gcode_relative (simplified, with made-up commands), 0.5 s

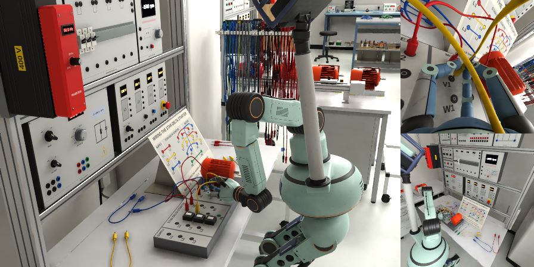R 301 207 90, 89 -44 -13, -41 -89 18, 5, tips 0 -21 146, 5 0 147, -5 2 147. Base. Camera -184 1589 881, 33 -87 -36, -94 -34 -3

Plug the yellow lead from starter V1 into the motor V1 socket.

G91 G1 X-0.6 Y0.6 Z-0.8 A0.0 B0.0 C0.0 S10.3
